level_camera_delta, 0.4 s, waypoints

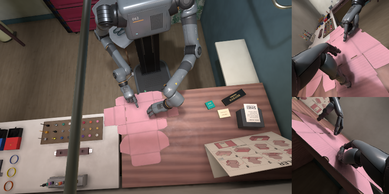R -194 1063 360, 16 92 -36, 34 -39 -86, 0, tips 35 77 94, 29 107 123, 6 40 65, -13 38 60. L -22 1019 280, -2 100 1, 98 2 20, 96, tips 17 13 122, 29 -106 123, 6 -107 125, -18 -107 121. Base. Camera 1858, -9 94 34, 100 10 0

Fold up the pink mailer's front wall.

R500505500t500500500i500503497m500500500r500500500 L500500500 B500500500
